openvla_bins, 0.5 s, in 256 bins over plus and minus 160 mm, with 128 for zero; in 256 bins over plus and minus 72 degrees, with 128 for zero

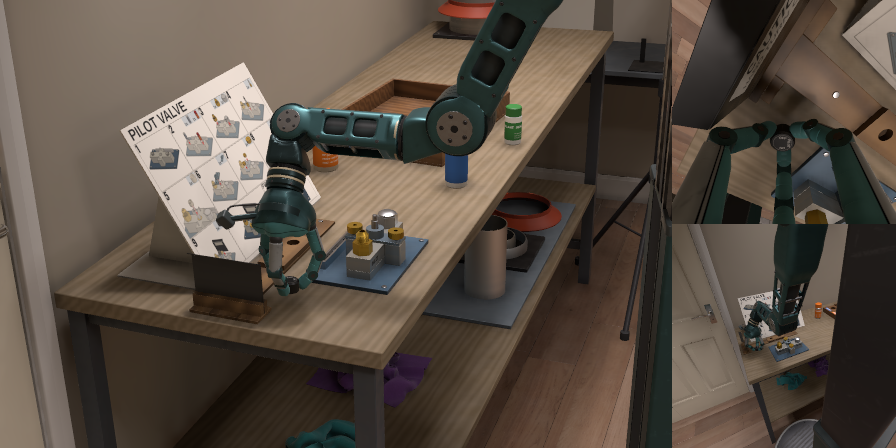R -76 92 1659, 3 91 40, 29 -39 87, 21, tips 0 -19 151, 14 8 151, -19 11 152. Base. Camera 1636, -3 -91 -40

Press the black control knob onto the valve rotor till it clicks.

150 52 121 129 146 138 31 128 128 128 127 129 128 128 128 127 128 128 128
